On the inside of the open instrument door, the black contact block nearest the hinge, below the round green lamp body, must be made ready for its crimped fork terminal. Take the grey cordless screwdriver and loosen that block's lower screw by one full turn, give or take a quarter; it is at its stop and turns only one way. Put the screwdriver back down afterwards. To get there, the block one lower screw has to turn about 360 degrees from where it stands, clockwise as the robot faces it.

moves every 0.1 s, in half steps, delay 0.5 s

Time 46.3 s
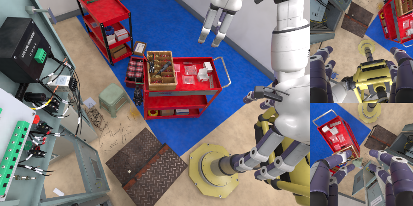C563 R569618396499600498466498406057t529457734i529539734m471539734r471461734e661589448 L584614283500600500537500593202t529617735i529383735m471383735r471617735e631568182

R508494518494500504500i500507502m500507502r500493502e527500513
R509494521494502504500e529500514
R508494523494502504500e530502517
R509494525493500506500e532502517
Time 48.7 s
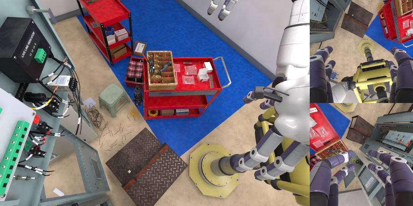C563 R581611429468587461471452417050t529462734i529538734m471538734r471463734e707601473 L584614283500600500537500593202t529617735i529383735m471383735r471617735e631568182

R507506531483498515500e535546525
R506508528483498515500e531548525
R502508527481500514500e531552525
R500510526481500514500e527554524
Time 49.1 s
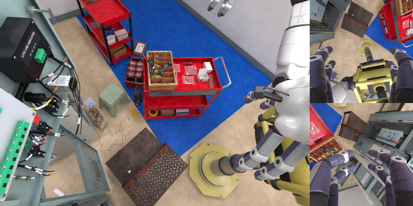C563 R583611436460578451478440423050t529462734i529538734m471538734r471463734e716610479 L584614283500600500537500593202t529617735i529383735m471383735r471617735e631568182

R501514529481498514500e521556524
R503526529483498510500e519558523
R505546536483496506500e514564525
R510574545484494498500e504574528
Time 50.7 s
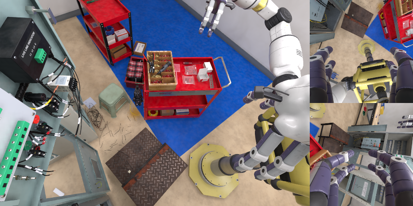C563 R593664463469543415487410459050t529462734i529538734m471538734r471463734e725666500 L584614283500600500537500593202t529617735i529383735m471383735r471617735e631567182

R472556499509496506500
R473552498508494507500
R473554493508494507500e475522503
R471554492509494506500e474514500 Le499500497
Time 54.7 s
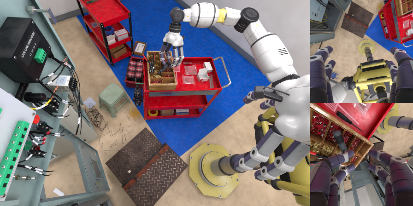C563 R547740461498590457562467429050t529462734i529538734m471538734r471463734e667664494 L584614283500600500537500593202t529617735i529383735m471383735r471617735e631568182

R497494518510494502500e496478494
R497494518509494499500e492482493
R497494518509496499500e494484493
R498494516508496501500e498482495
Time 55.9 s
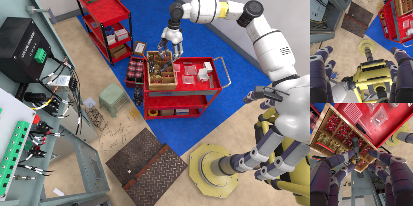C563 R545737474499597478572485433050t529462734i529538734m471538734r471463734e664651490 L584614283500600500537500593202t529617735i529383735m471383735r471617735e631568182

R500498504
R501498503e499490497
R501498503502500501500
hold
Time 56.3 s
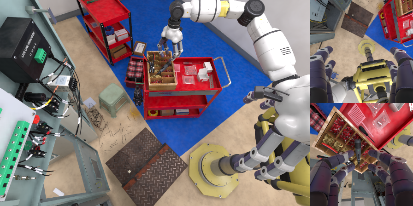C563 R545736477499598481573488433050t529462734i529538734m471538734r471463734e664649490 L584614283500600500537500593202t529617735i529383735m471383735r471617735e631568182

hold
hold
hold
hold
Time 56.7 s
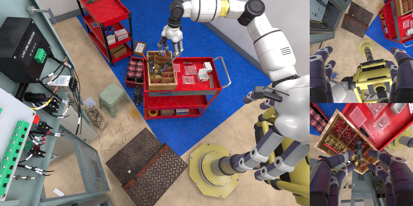C563 R545736478500599483574489434050t529462734i529538734m471538734r471463734e663648489 L584614283500600500537500593202t529617735i529383735m471383735r471617735e631568182

hold
hold
hold
hold
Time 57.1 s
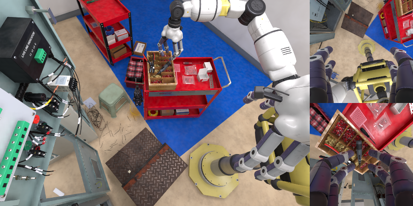C563 R545735479499599484574490434050t529462734i529538734m471538734r471463734e664647489 L584614283500600500537500593202t529617735i529383735m471383735r471617735e630568182

hold
hold
hold
hold
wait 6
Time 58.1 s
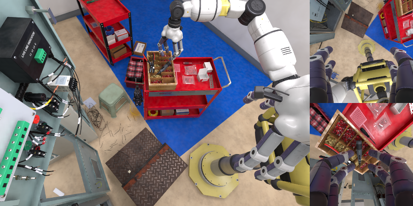C563 R545735479499599484574490434050t529462734i529538734m471538734r471463734e664647489 L584614283500600500537500593202t529617735i529383735m471383735r471617735e631568182

hold
hold
hold
hold
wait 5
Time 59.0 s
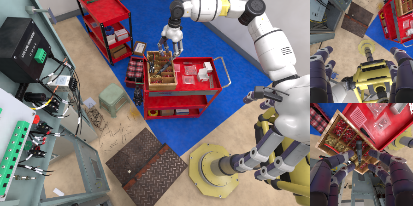C563 R545735479499599484574490434050t529462734i529538734m471538734r471463734e664647489 L584614283500600500537500593202t529617735i529383735m471383735r471617735e631568182

hold
hold
hold
hold
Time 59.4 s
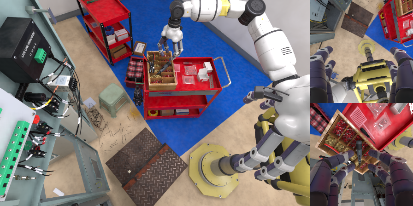C563 R545735479499599484574490434050t529462734i529538734m471538734r471463734e664647489 L584614283500600500537500593202t529617735i529383735m471383735r471617735e631568182

hold
hold
hold
hold
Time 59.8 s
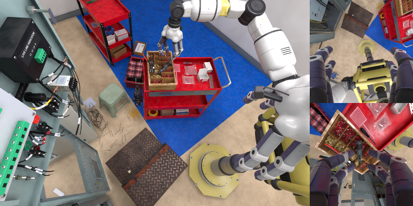C563 R545735479499599484574490434050t529462734i529538734m471538734r471463734e664647489 L584614283500600500537500593202t529617735i529383735m471383735r471617735e631568182

hold
hold
hold
hold
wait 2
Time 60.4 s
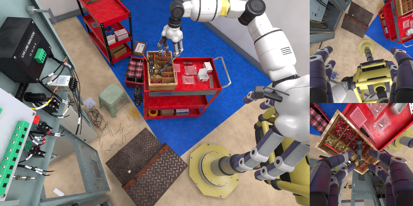C563 R545735479499599484574490434050t529462734i529538734m471538734r471463734e664647489 L584614283500600500537500593202t529617735i529383735m471383735r471617735e631568182

hold
hold
hold
hold
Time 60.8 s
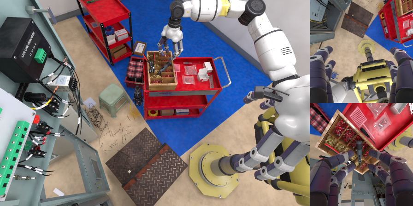C563 R545735479499599484574490434050t529462734i529538734m471538734r471463734e664647489 L584614283500600500537500593202t529617735i529383735m471383735r471617735e631568182

hold
hold
hold
hold
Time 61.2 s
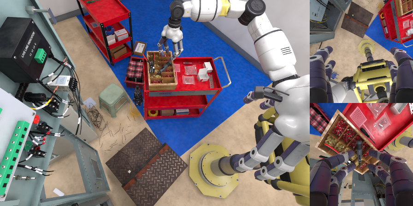C563 R545735479499599484574490434050t529462734i529538734m471538734r471463734e664647489 L584614283500600500537500593202t529617735i529383735m471383735r471617735e631568182

hold
hold
hold
hold
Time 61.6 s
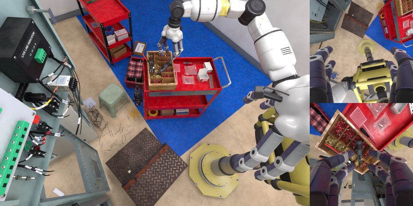C563 R545735479499599484574490434050t529462734i529538734m471538734r471463734e664647489 L584614283500600500537500593202t529617735i529383735m471383735r471617735e631568182

hold
hold
hold
hold
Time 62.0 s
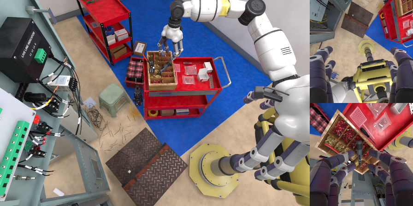C563 R545735479499599484574490434050t529462734i529538734m471538734r471463734e664647489 L584614283500600500537500593202t529617735i529383735m471383735r471617735e631568182

hold
hold
hold
hold
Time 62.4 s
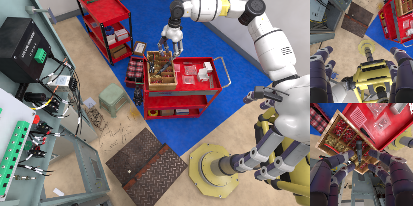C563 R545735479499599484574490434050t529462734i529538734m471538734r471463734e664647489 L584614283500600500537500593202t529617735i529383735m471383735r471617735e631568182

hold
hold
hold
hold
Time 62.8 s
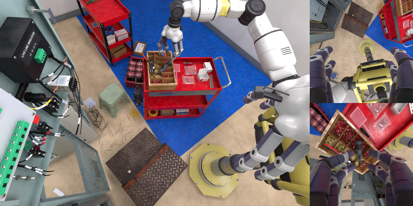C563 R545735479499599484574490434050t529462734i529538734m471538734r471463734e664647489 L584614283500600500537500593202t529617735i529383735m471383735r471617735e631568182

hold
hold
hold
hold
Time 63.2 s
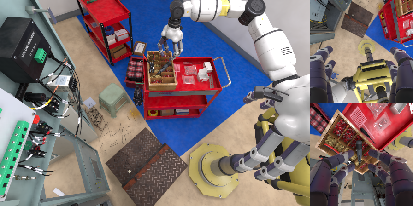C563 R545735479499599484574490434050t529462734i529538734m471538734r471463734e664647489 L584614283500600500537500593202t529617735i529383735m471383735r471617735e631568182

hold
hold
hold
hold
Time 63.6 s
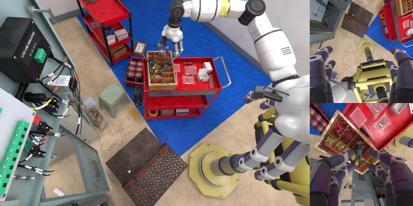C563 R545735479499599484574490434050t529462734i529538734m471538734r471463734e664647489 L584614283500600500537500593202t529617735i529383735m471383735r471617735e631568182

hold
hold
hold
hold
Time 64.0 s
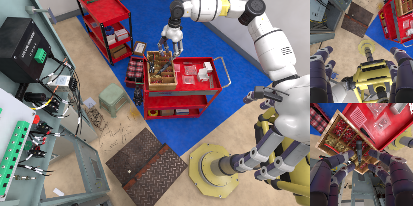C563 R545735479499599484574490434050t529462734i529538734m471538734r471463734e664647489 L584614283500600500537500593202t529617735i529383735m471383735r471617735e631568182

hold
hold
hold
hold
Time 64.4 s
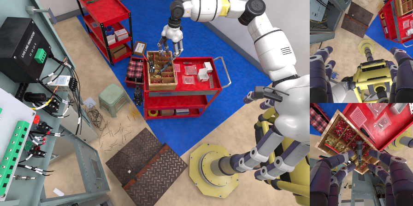C563 R545735479499599484574490434050t529462734i529538734m471538734r471463734e664647489 L584614283500600500537500593202t529617735i529383735m471383735r471617735e631568182

hold
hold
hold
hold
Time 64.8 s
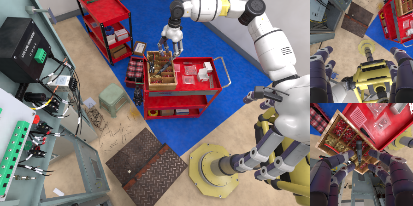C563 R545735479499599484574490434050t529462734i529538734m471538734r471463734e664647489 L584614283500600500537500593202t529617735i529383735m471383735r471617735e631568182

hold
hold
hold
hold
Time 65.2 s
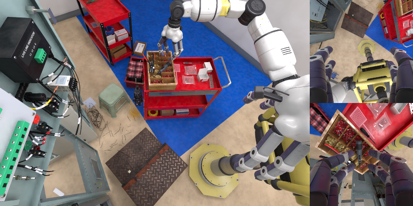C563 R545735479499599484574490434050t529462734i529538734m471538734r471463734e664647489 L584614283500600500537500593202t529617735i529383735m471383735r471617735e631568182

hold
hold
R500514500502500501500e500516504
R502530501504500500500e503532510
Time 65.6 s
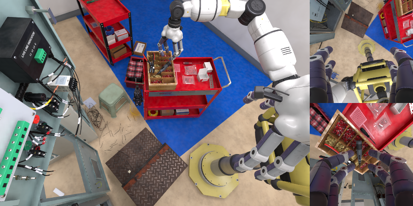C563 R545735479499599484574490434050t529462734i529538734m471538734r471463734e664647489 L584614283500600500537500593202t529617735i529383735m471383735r471617735e631568182

R503546503508500501500e507542514
R503554503509498504500e514538514
R504564500511498505500
R504566500509500504500
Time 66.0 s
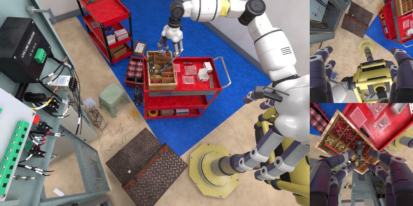C563 R545735479499599484574490434050t529462734i529538734m471538734r471463734e664647489 L584614283500600500537500593202t529617735i529383735m471383735r471617735e631568182

R504560502507502503500
R501550503
R500534500
R501522498
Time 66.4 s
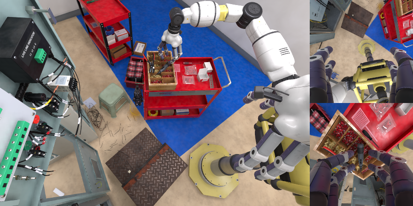C563 R546746479498600491575495434050t529462734i529538734m471538734r471463734e665655492 L584614284500600500537500593202t529617735i529383735m471383735r471617735e631568182

hold
R500502500
hold
hold
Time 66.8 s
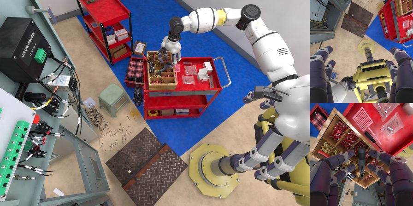C563 R546759480497600496574499433050t529462734i529538734m471538734r471463734e665659493 L584614284500600500537500593202t529617735i529383735m471383735r471617735e631568182

hold
hold
hold
hold
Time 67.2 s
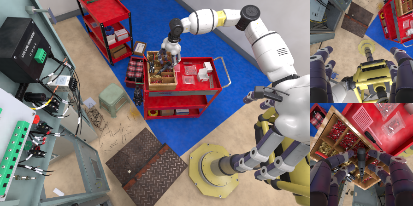C563 R546761480497600495574499433050t529462734i529538734m471538734r471463734e665660493 L584614283500600500537500593202t529617735i529383735m471383735r471617735e631568182

hold
hold
hold
hold
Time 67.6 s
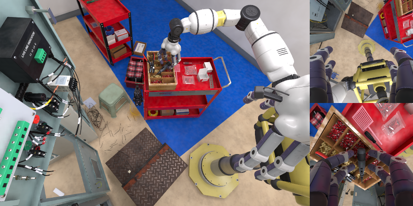C563 R546761480497600495574499433050t529462734i529538734m471538734r471463734e666660493 L584614283500600500537500593202t529617735i529383735m471383735r471617735e631568182

hold
hold
hold
hold
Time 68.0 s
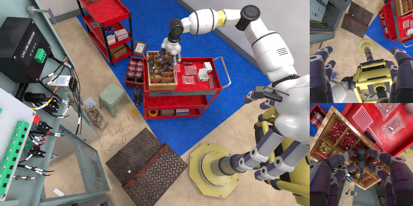C563 R546761480497600495574499433050t529462734i529538734m471538734r471463734e666660493 L584614283500600500537500593202t529617735i529383735m471383735r471617735e631568182

hold
hold
hold
hold
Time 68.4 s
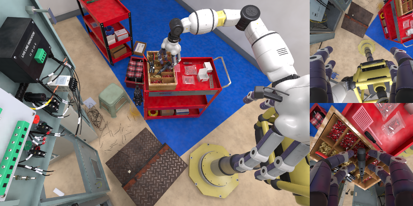C563 R546761480497600495574499433050t529462734i529538734m471538734r471463734e666660493 L584614283500600500537500593202t529617735i529383735m471383735r471617735e631568182

hold
hold
hold
R500508500
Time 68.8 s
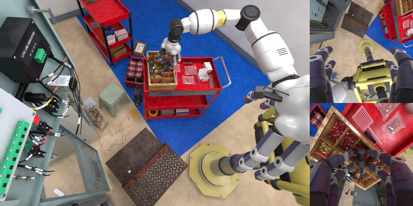C563 R546761480497600495574499433050t529462734i529538734m471538734r471463734e666660493 L584614283500600500537500593202t529617735i529383735m471383735r471617735e631568182

R502516501
R502520501e503516503
R500520500e500524504
R500516500t500506499i500492498m500492498r500508498
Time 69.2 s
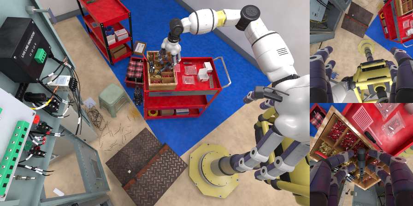C563 R546761480497600495574499433050t529462734i529538734m471538734r471463734e666660493 L584614283500600500537500593202t529617735i529383735m471383735r471617735e631568182

R500510500t500503500i500497500m500497500r500502500
R502506501t500508498i500489497m500489497r500511497
Rt500499501i500501501m500501501r500499501
Ri500503501m500503501r500497501
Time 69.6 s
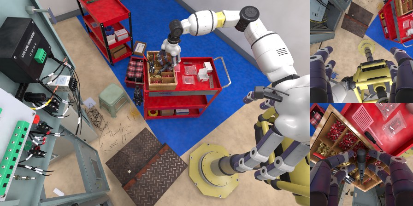C563 R546764480497600495574499433050t529462734i529538734m471538734r471463734e665662493 L584614283500600500537500593202t529617735i529383735m471383735r471617735e631568182

Rt500502501i500499502m500499502r500501502
Ri500497501m500497501r500503501
Rt500505500i500496500m500496500r500504500
Rt500505500i500495500m500495500r500505500
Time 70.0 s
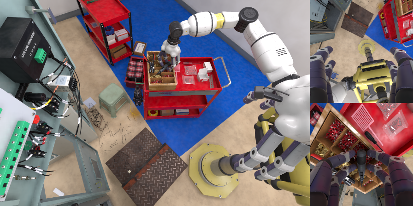C563 R546766480497600495574499433036t529468733i529530733m471530733r471470733e665664494 L584614283500600500537500593202t529617735i529383735m471383735r471617735e631568182

Rt500505500i500495500m500495500r500505500
Rt500505500i500495500m500495500r500505500
Rt500501500i500499500m500499500r500501500
Rt500508497i500487495m500487495r500513495
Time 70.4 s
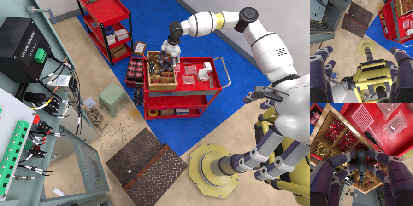C563 R546766480497600495574499433035t529470734i529530735m471530735r471470735e666664494 L584614283500600500537500593202t529617735i529383735m471383735r471617735e631568182

Rt500517493i500475490m500475490r500525490
Rt500523490i500466485m500466485r500533485
Ri500468486
Rm500468486
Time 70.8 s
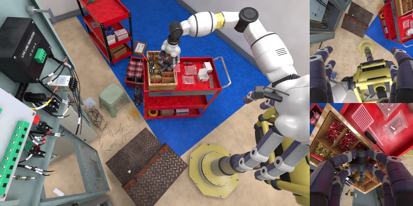C563 R546766480497600495574499433027t529474735i529527735m471527735r471474735e666664494 L584614283500600500537500593202t529617735i529383735m471383735r471617735e631568182

hold
hold
hold
hold
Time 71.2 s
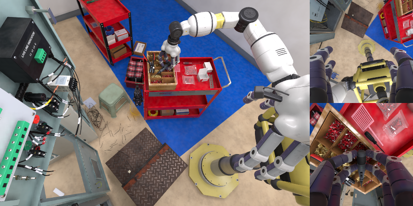C563 R547766480497600495574499433023t529476734i529525734m471525734r471475734e666664494 L584614283500600500537500593202t529617735i529383735m471383735r471617735e631568182

R501496498
hold
hold
hold
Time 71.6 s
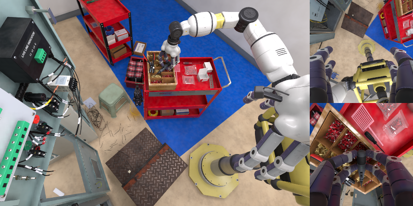C563 R546766480497600495574499433023t529476734i529525734m471525734r471475734e665664494 L584614283500600500537500593202t529617735i529383735m471383735r471617735e631568182

hold
hold
hold
hold
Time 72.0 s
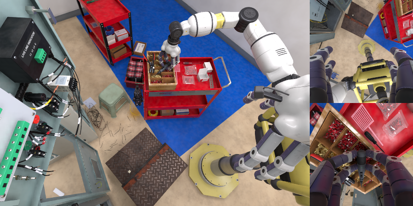C563 R547766480497600495574499433023t529476734i529525734m471525734r471475734e666664494 L584614283500600500537500593202t529617735i529383735m471383735r471617735e631568182

hold
hold
hold
hold
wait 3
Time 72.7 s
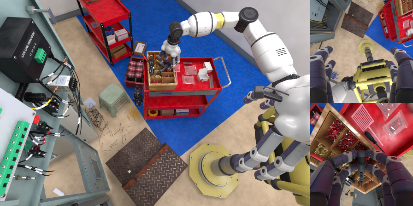C563 R547766480497600495574499433023t529476734i529525734m471525734r471475734e665664494 L584614283500600500537500593202t529617735i529383735m471383735r471617735e631568182

hold
hold
hold
hold
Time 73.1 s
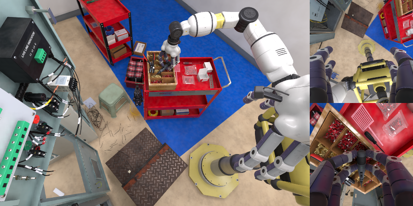C563 R547766480497600495574499433023t529476734i529525734m471525734r471475734e665664494 L584614283500600500537500593202t529617735i529383735m471383735r471617735e631568182

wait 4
R500494500
R500488500
R500480500
R500476500
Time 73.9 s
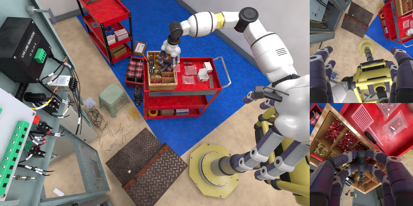C563 R547766480497600495574499433023t529476734i529525734m471525734r471475734e665664494 L584614283500600500537500593202t529617735i529383735m471383735r471617735e631568182

R500470500
R498470499
R498474499
R500482500
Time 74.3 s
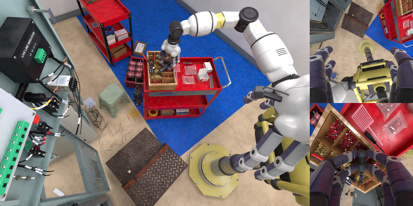C563 R547764480497600495574499433023t529476734i529525734m471525734r471475734e666664494 L584614284500600500537500593202t529617735i529383735m471383735r471617735e631568182

R502490501
hold
hold
hold
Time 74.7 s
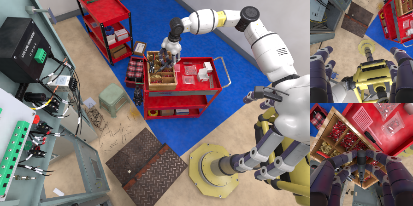C563 R546759480496600495574500433023t529476734i529525734m471525734r471475734e666663494 L584614283500600500537500593202t529617735i529383735m471383735r471617735e630568182

hold
hold
hold
hold
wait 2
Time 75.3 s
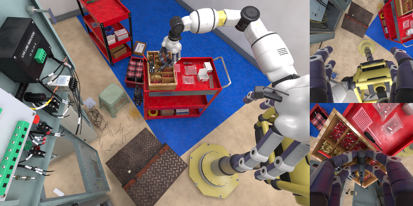C563 R547757480497600495574499433023t529476734i529525734m471525734r471475734e666662494 L584614283500600500537500593202t529617735i529383735m471383735r471617735e631568182

hold
hold
hold
hold
